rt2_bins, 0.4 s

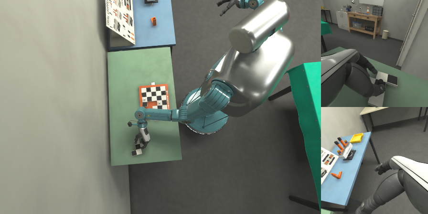R 319 -371 247, 51 63 -59, 54 -77 -35, 96, tips 15 -12 123, 21 106 124, 4 106 125. L 255 624 45, 7 74 -67, 100 -9 0, 20, tips 15 -22 124, 15 -72 125, 7 -43 74. Base. Camera 97 578 1399, 14 -17 -98, -82 -58 -1

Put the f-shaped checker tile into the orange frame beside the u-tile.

0 128 128 128 128 128 128 0 128 128 128 128 128 128 128 128 128 128 135 117 128 128 128 224 128 123 128 128 133 128 128 128 128 128 128 128
